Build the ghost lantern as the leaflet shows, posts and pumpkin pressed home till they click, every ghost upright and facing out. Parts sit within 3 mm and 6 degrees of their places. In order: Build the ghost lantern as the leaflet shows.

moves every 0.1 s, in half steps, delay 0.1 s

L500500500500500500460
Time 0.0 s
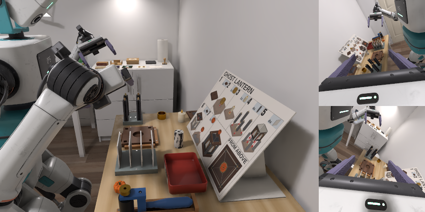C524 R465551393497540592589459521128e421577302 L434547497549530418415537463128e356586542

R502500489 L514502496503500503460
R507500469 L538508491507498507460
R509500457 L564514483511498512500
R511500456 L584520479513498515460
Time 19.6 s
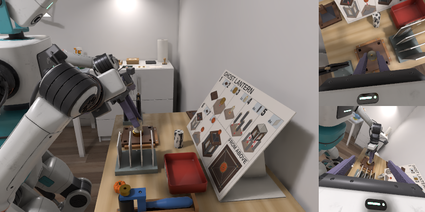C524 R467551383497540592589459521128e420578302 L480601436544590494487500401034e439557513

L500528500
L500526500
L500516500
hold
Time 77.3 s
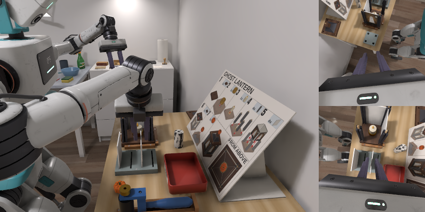C524 R486594397496592539600500509022e449537308 L452569503521591465414500449036e378539560

R500524500
hold
hold
R500498500500500500478
hold
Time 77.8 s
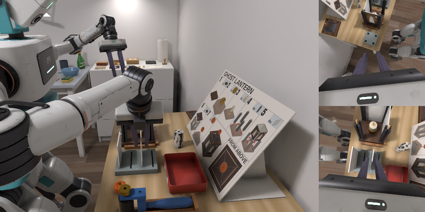C524 R486598397496592539600500509022e449539307 L452569503521591465414500449036e378539560

R500500500
hold
hold
hold
R500476500e499486499 Le499500501
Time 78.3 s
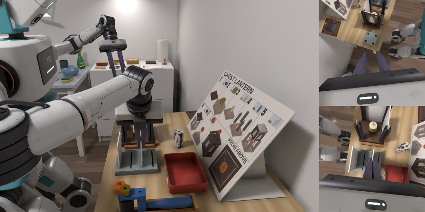C524 R486598397496592539600500509002e449539307 L452569503521591465414500449036e378539560

R499448501e501480501
R492426515e507476507
R486416530500500500500e518468519
R478416545
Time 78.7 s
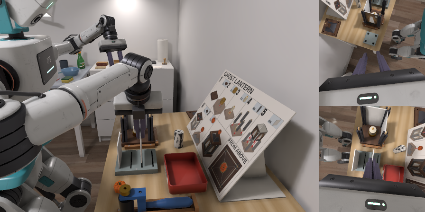C524 R485588398497592539600500509002e449535308 L452569503521591465414500449036e378539560

R472424558
R468434568
R465442574
R461450578
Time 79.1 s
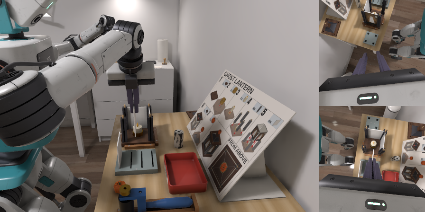C524 R481573409497592539600500508002e456527316 L452569503521591465414500449036e378539560

R460458580
R460468583e529464564
R461482578e523468561
R472502558e516484544
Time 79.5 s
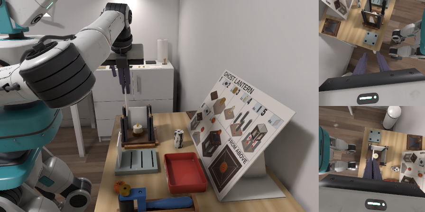C524 R471562428497592538600500509002e464519330 L452569503521591465414500449036e378539560

R483516533
R492514515
hold
hold
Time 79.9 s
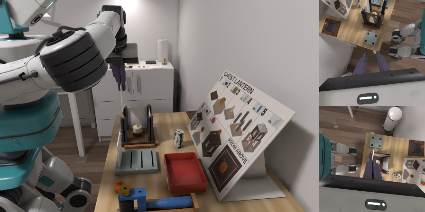C524 R466563437497592539600500509002e466517338 L452569503521591465414500449036e378539560

hold
hold
R501506501500498500500
R501512501
R500522500
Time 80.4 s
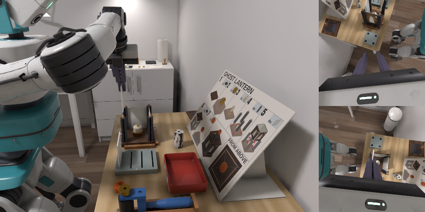C524 R467564437496592539600500509002e467518338 L452569503521591465414500449036e378539560

R500530500
R501538499
R500548500
R500562500
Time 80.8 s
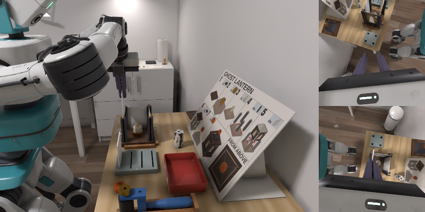C524 R467572437496592539600500509002e467521337 L452569503521591465414500449036e378539560

R500576500
R500580500
R500572500
R500554500e501518499
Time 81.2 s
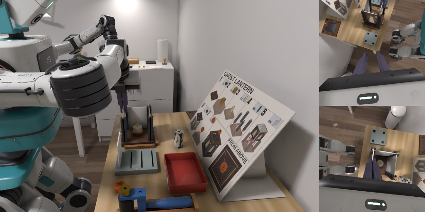C524 R466588437496592539600500510002e468529336 L452569503521591465414500449036e378539560

R500534500
R500516500
hold
hold
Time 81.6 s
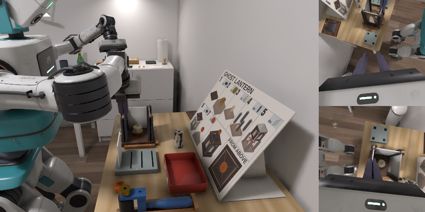C524 R467594437496592539600500509002e468532336 L452569503521591465414500449036e378539560

R501502499500500500516 L504502474500502500486
R500498500 L509502446500506500500
R500478500 L513504423500510500500e560498490
R501452496 L514506407500510500500
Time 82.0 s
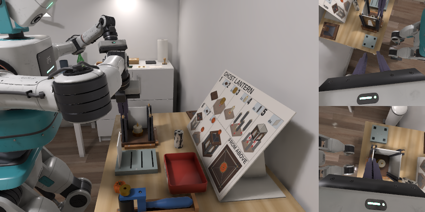C524 R466594437496592539600500509003e468532336 L453569495520591464412500452036e382540559

R505436480 L515506400499510499500
R509434457 L515508397499512499500
R515444433 L516508396499512501500
R520458413 L516508396499512501500
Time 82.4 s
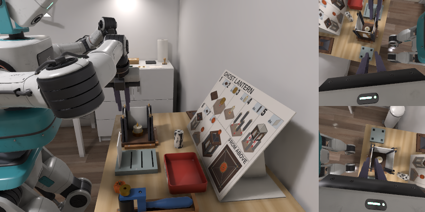C524 R468580431497592539600500509018e466527331 L456571473517591463409500460022e400540554

R522472401 L515510397499512499500
R523478400e444504425 L515512397499512499500e575494447
R523480400 L516510399499512499500
R523484400 L516510399499512499500
